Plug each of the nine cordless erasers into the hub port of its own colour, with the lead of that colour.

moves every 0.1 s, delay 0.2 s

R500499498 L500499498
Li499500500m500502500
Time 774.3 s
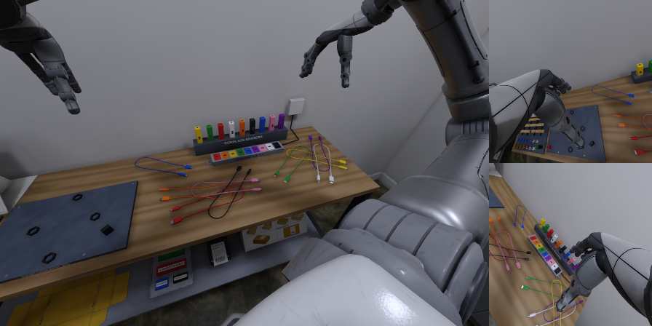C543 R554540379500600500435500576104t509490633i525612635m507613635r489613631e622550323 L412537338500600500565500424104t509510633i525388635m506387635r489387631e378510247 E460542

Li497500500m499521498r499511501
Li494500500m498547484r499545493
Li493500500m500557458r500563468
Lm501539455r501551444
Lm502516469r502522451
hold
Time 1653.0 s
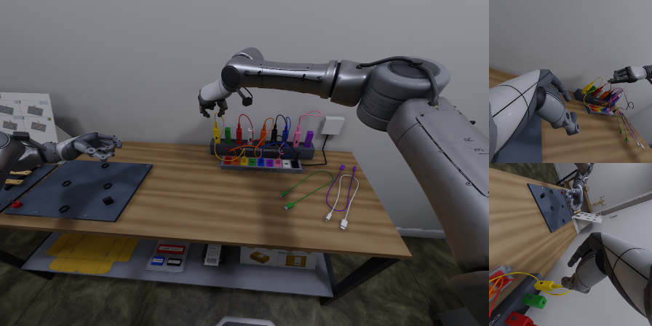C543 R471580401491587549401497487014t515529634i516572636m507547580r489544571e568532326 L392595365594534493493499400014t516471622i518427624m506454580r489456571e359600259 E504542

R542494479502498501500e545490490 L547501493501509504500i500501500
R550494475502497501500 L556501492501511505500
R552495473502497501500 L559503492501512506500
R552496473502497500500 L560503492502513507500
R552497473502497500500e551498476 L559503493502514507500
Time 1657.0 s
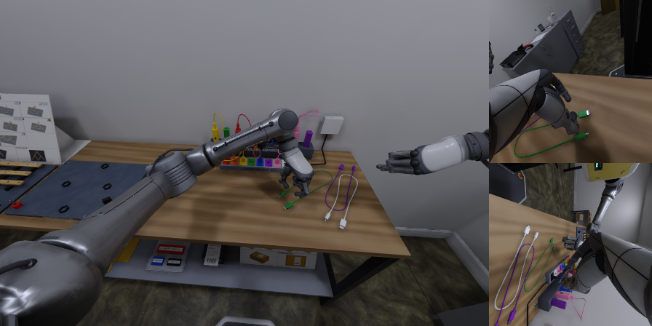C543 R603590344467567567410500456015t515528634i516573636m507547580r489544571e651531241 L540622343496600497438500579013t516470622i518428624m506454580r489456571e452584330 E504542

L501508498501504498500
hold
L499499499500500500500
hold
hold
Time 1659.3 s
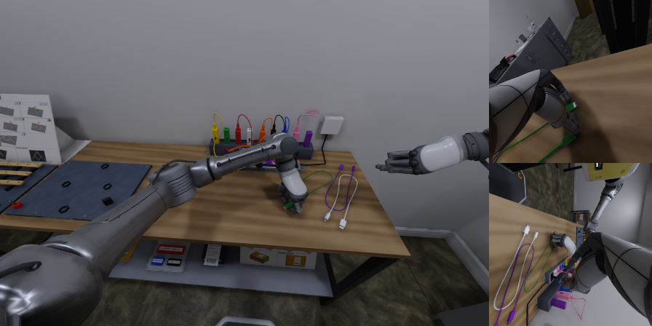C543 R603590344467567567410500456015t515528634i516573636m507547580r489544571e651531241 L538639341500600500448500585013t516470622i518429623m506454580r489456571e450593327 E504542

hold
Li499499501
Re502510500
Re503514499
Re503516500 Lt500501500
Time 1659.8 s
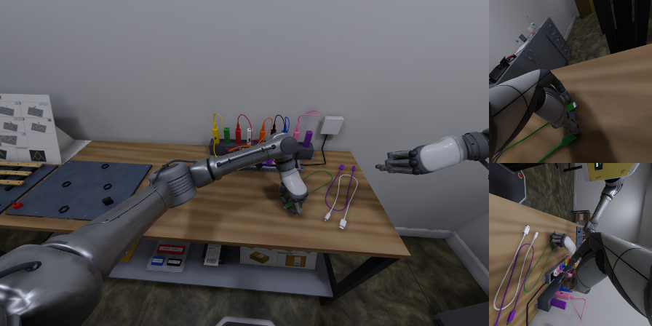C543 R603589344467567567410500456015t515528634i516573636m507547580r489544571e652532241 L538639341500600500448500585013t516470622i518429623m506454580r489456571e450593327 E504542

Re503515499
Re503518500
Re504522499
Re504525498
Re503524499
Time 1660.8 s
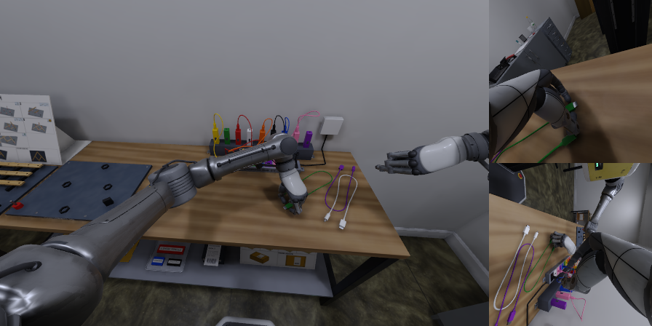C543 R603590344467567567410500456015t515528634i516573636m507547580r489544571e654547239 L538640341500600500448500585013t516470622i518429623m506454580r489456571e450593327 E504542

Lt500499500i500500501
Lt501496500i501504500
Lt501495500i501505500
Lt501495500
Lt501495500i500504500
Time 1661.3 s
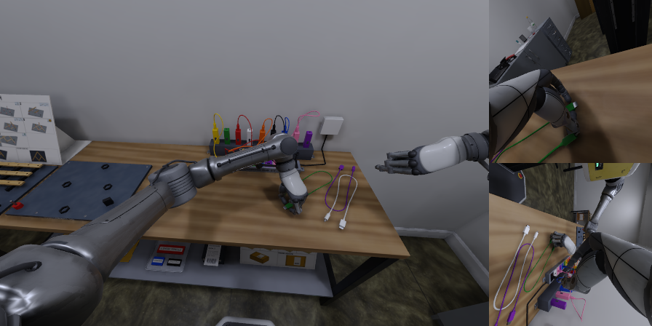C543 R603590344467567567410500456015t515528634i516573636m507547580r489544571e654547239 L538640341500600500448500585008t517467622i519431623m506454580r489456571e450593327 E504542

Lt501495500i500504500
Lt500499500i500501500
Lt500494497i501506497m500499499r500500498
L498501500t501488495i502512494m500500497r500500497
Lt501486494i502514493m500500496r500500497
Lt501486495i502513494r500500497
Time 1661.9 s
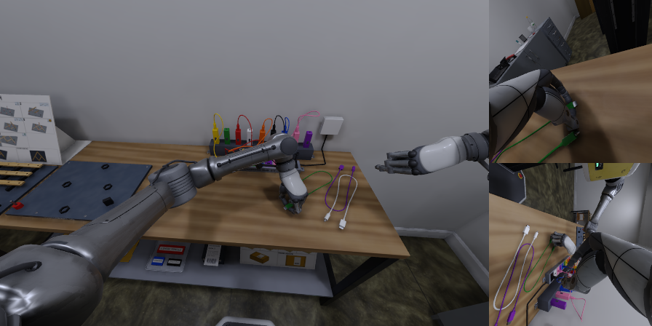C543 R603590344467567567410500456015t515528634i516573636m507547580r489544571e654547239 L538640341500600500448500585003t518462621i519434622m506453578r489456569e450593327 E504542

L499495499t501486495m500500497r500500497
L499489499t501486495m500500497r500500497
R496499498501497501500 L500478498t501486495m500500497r500499497
R493500496502493503500 L501470498500500499500t501486495m500500497r500499497
R491501494503489504500 L501467498503503495500t501486495m500500497r500499497
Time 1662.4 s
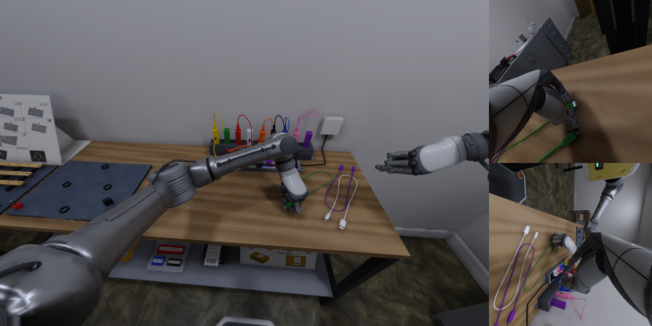C543 R602590344466567567411499455015t515528634i516573636m507547580r489544571e654547239 L538636341500600500448500585002t518462622i519434622m507453573r489456565e450592327 E504542

R489501494504487505500 L500470497506507490500t501486495m500500497r500499497
R488502495504485506500 L500474496507509486500t501486495m500499498
R488501495504484507500 L500478496507510484500t501486495m500499498r500499499
R489501496505484507500e495538519 L501480497507510484500t500486495m500499499r500499499
R490502496505484506500e494536519 L501482497507510484500t500486495m500499499
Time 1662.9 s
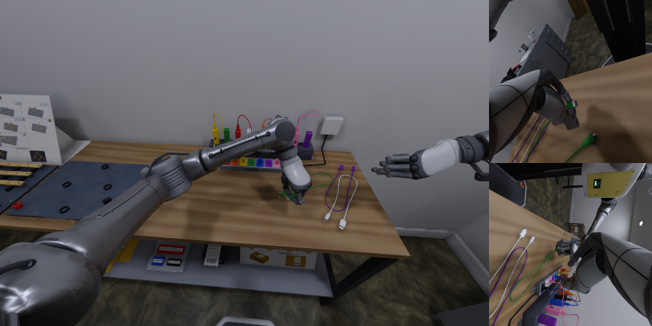C543 R597591342448559561422495438015t515528634i516573636m507547580r489544571e654558244 L539623340515599507456500590002t518462622i519434622m507453569r489455561e445590329 E504542

R490503496504484506500e491538522 L502484497506510484500t500486495
R490501496504484506500e489536523 L502485497505510484500t500486495i502513495
R490502496504485506500e488532523 L502487497504510484500t500486495
R490502496504485506500e488525523 L503488497504510483500t500486495
R489501497504485507500e488519524 L504489497503510483500t500486494
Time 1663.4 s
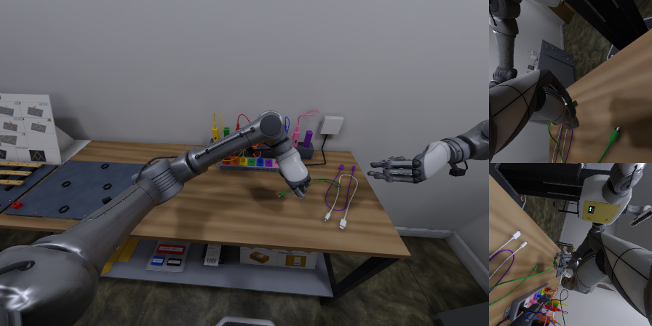C543 R592591339426547548443494418015t515528634i516573636m507547580r489544571e650575254 L542614340544589513473499596003t518462622i519434622m507451568r489454560e439593327 E504542

R489501497505484507500e488515525 L504489497503510483500t500486494
R489502497505484506500 L505489497502510483500t500486494
R488502496504484506500 L506490497502509483500t500486495
R487502496504485506500 L507491496501510483500t500486495
R487502496504485506500 L508492496501510483500t500486495
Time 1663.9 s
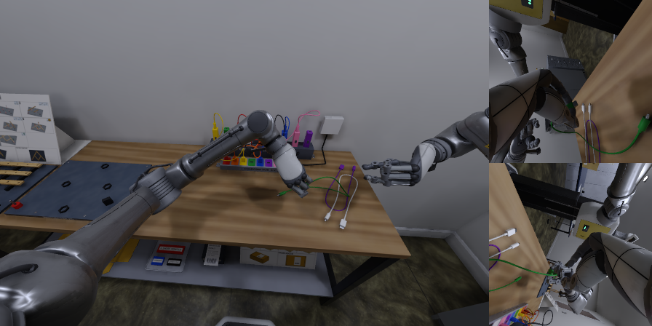C543 R586592337409533526471496404015t515528634i516573636m507547580r489544571e644583265 L546607338572569506491500600003t518462622i519435623m507451568r489454560e438599324 E504542

R488501496504486505500 L508493496500509485500t500486494
R489501496503489504500e490504517 L507494497500507488500t500486494
R488500495502493502500e494501510 L506495497500505490500t500486494
R487500494501497501500e497502504 L505496497500503493500t500486495
R490500495 L503498497500502496500t500486495
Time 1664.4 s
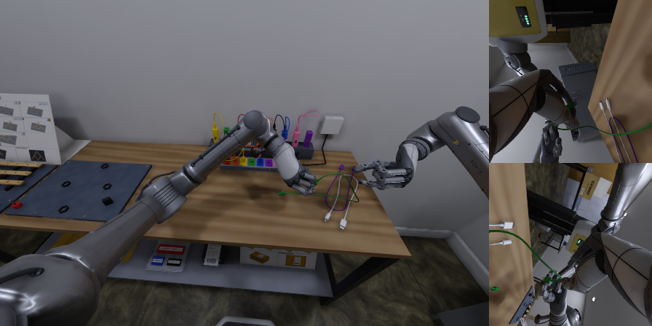C543 R581593334403525508491499400015t515528634i516573636m507547580r489544571e639587272 L551603336586551496505500600003t518462622i519435623m507451568r489454560e442604321 E504542

Lt500486495
L499499499t500486494
R499499499 Lt500486494
Lt500486494
Lt500486495
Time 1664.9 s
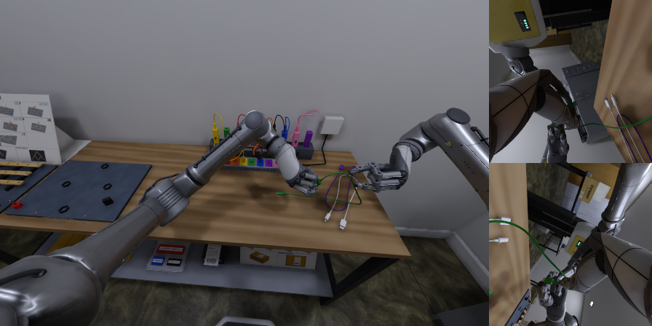C543 R578593333403524507493500400015t515528634i516573636m507547580r489544571e639587272 L552603336588547494507499600003t518462622i519435623m507451568r489454560e443605321 E504542

Lt500486495
Lt500486495
Lt500486494
Lt500486494
Lt500486494
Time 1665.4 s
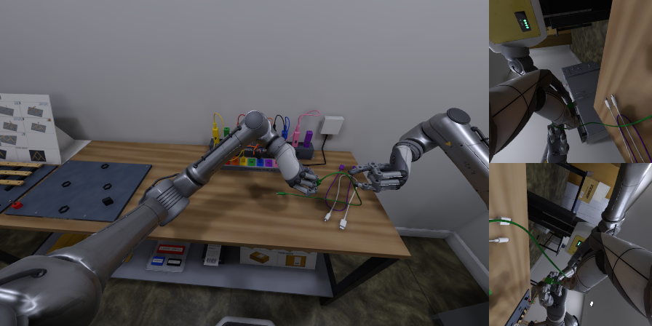C543 R578593333403524507493500400015t515528634i516573636m507547580r489544571e639587272 L552603336588547494507499600003t518462622i519435623m507451568r489454560e443605321 E504542

Lt500486495
Lt500486495
Lt500486495
Lt500486494
Lt500486494
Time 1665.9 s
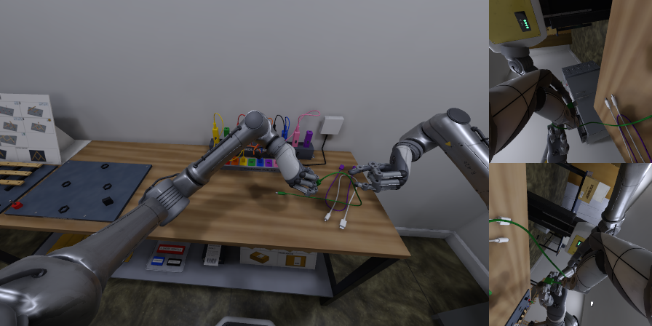C543 R578593333403524507493500400015t515528634i516573636m507547580r489544571e639587272 L552603336588547494507499600003t518462622i519435623m507451568r489454560e443605321 E504542

Lt500486494
Lt500486495
R498499499 Lt500486495
R491501500 Lt500486495
R481503501 Lt500486494
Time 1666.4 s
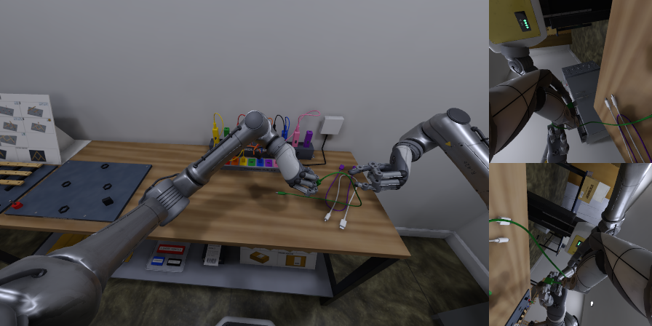C543 R578593333403524507493500400015t515528634i516573636m507547580r489544571e639587272 L552603336588547494507499600003t518462622i519435623m507451568r489454560e443605321 E504542

R470506501 Lt500486494
R465507501e490511509 Lt500486494
R467507501e490510509 Lt499486495
R473505501e491508509 Lt499486495
R479504500e492507507 Lt499486494
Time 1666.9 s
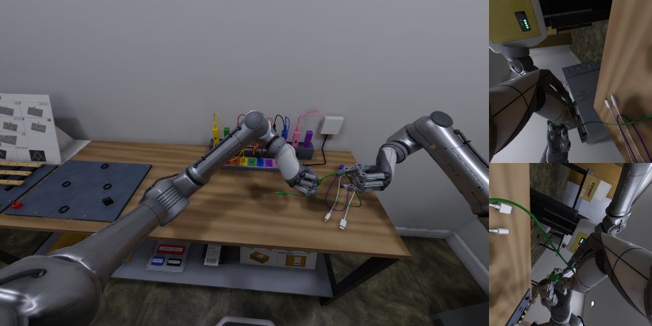C543 R566596334403524507493500400015t515528634i516573636m507547580r489544571e635592275 L552603336588547494507500600003t518462622i519435623m507451568r489454560e443605321 E504542

R484503500 Lt499486494
R487502500 Lt499486494
R490501500 Lt499486495
R494500499 Lt499486495
Lt499486495
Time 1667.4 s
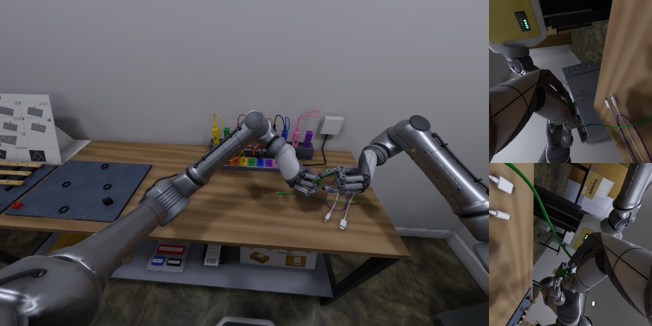C543 R557598335403524507493500400015t515528634i516573636m507547580r489544571e632595277 L552603336588547494507499600003t518462622i519435623m507451568r489454560e443605321 E504542

Lt499486494
R499499499 Lt499486494
Lt499486495
R498499500t500502500i500498500 Lt499486495
R496498500500501495500t501505500i500495500 Lt499486495
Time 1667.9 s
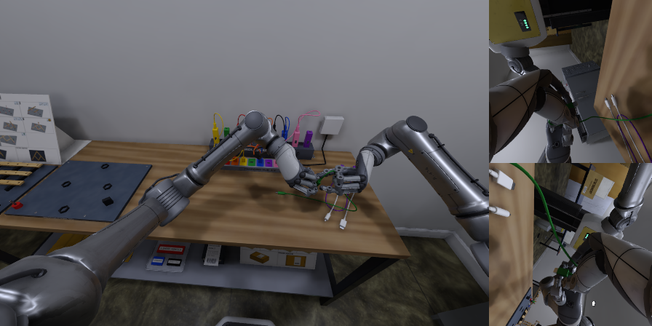C543 R556598335403524507493500400015t515528634i516573636m507547580r489544571e632595277 L552603336588547494507499600003t518462622i519435623m507451568r489454560e443605321 E504542

R493497500500501490500i500495500 Lt499486494
R494497500501501491500t501504500i500494500 Lt499486494
Rt501504500i501494500 Lt499486495
R498499499t501504500i501494500 Lt499486495
Rt501504500i500499499 Lt499486495
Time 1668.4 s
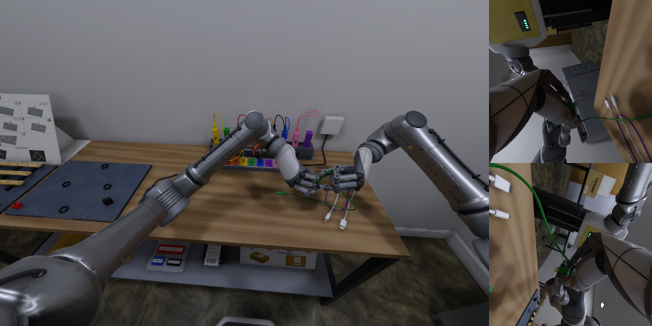C543 R555598336406533509491501400007t516534634i517567636m507547580r489544571e633592279 L552603336588547494507499600003t518462622i519435623m507451568r489454560e443605321 E504542

Rt500501500i500496499 Lt499486494
Rt501513496i502484495m500500498r500500499 Lt499486494
Rt503526490i505471489m500500496r500500497 Lt499486495
Rt505536483i508462480r500500497 Lt499486495
Rt504535483m500500497r500500497 Lt499486495
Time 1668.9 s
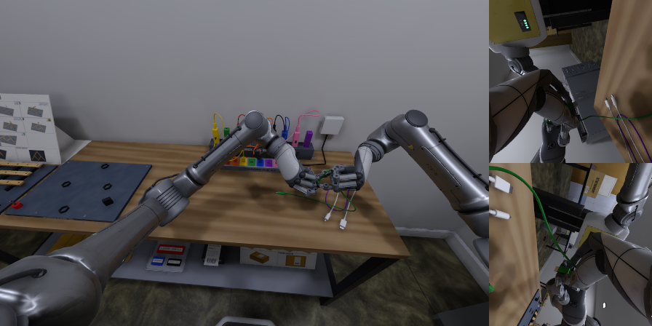C543 R555598335406533509491501400003t516537634i517565636m507547579r489544570e633592278 L552603336588547494507500600003t518462622i519435623m507451568r489454560e443605321 E504542

Rt504535483m500500497r500500497 Lt499486494
Rt504535484m500500497r500500497 Lt499486494
Rt504535483m500500497r500501497 Lt499486494
Rt505535483i508462480m500500497r500501497 Lt499486494
Rt505535483m500500497r500501497 Lt499486494
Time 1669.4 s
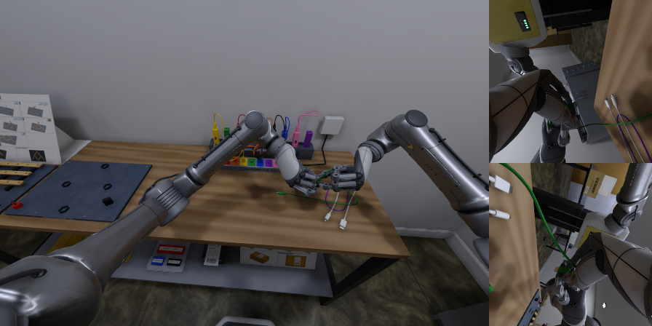C543 R555598335406533508491501400002t516537634i517564636m507548574r489544565e633592278 L552603336588547494507500600003t518462622i519435623m507451568r489454560e443605321 E504542

Rt505535483m500500497r500501497 Lt499486495
Rt504535483m500500497 Lt499486495
Rt504535483m500501497r500501499 Lt499486495
Rt504535483r500501499 Lt499486494
Rt504535483 Lt499486494
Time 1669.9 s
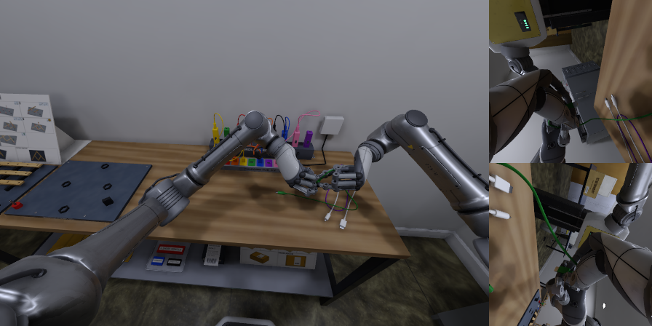C543 R555598335406533508491501400002t516538634i517564636m507548569r489546561e633592278 L552603336588547494507500600003t518462622i519435623m507451568r489454560e443605321 E504542

Rt504535483 Lt499486494
Rt504535483 Lt498486494
Rt504535483 Lt498486495
Rt504535483 Lt498486495
Rt504535483 Lt498486495
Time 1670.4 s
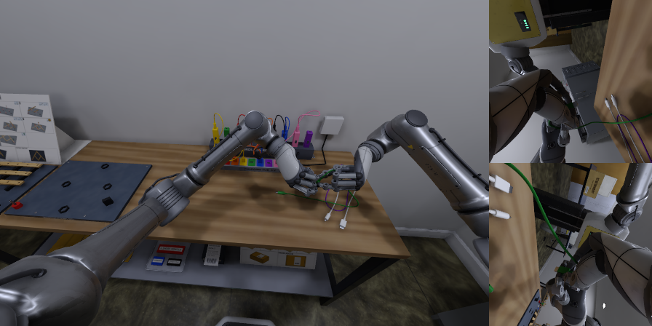C543 R555598335406533508491501400003t516538634i517564636m507549568r489546560e633592278 L552603336588547494507500600003t518462622i519435623m507451568r489454560e443605321 E504542

Rt504535483 Lt498486494
Rt504535483 Lt498486494
Rt504535483 Lt499491497i502509497
Rt504535483 Lt500498499i501502499
Rt504535483 Lt500501500i500499500
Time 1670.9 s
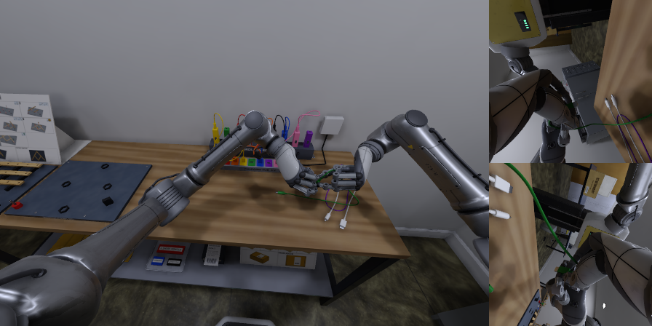C543 R555598335406533508491501400003t516538634i517564636m507549568r489546560e633592278 L552603336588547494507500600003t518462622i519435623m507451568r489454560e443605321 E504542

Rt504535483
Rt504535483 Li499499500
Rt504535483 Lt500501500
Rt504535483 Lt499504500i499496500
Rt504535483 Lt499507500i499494500m500501505r500502504
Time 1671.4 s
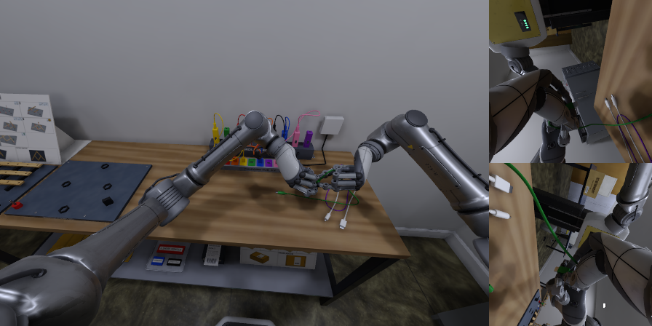C543 R555598335406533509491501400003t516538634i517564636m507549568r489546560e633592278 L552603336588547494507500600006t517464622i518433623m507451568r489454560e443605321 E504542

Rt505535483 Lt499508500m500501506r500501506
Rt505535483 Lt499507501i500498501m500500506r500501507
Rt505535483 L496498500t499505501m500500506r500501506
Rt505535483 L486494501499499501500t500500501m500500506r500501505
Rt505535483 L479490502498497502500t501498500r500501503
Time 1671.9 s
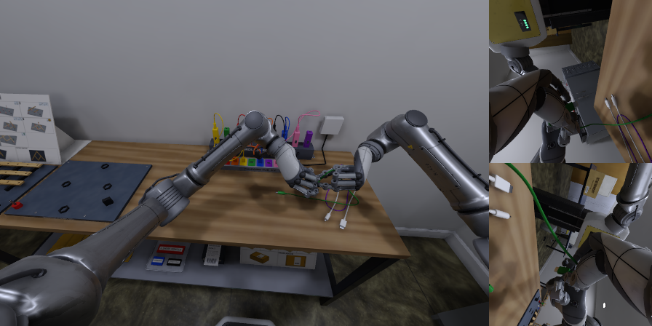C543 R555598335406533509491501400003t516538634i517564636m507549568r489546560e633592279 L552602336588547494507499600018t516474622i518427624m507452575r489456568e443605321 E504542

Rt505535483 L480491501495492504500m500500502e480498501
Rt505535483 L487494500493487507500r500500501
Rt505535483 L491496500491485508500t500499500
Rt505535483 L493496500491484509500m500500501
Rt505535483 L492497500491484509500
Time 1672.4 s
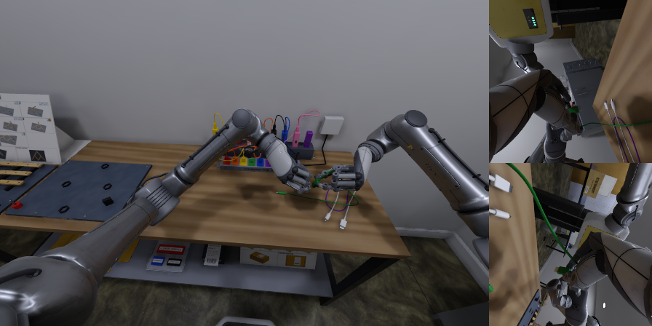C543 R555598335406533509491501400003t516538634i517564636m507549568r489546560e633592279 L545600337584555503491509599015t516472622i518427624m507453579r489456571e434605321 E504542

R501498498500501500500t505535483 L493496500492484508500
R506496497500504500500t505535483 L493497500491485508500
R513495497500508500500t505535483 L494497500491485508500
R518493496500512500500t505535483e517492477 L494497500491484509500
R519493495500513500500t505535483 L494497501492484509500
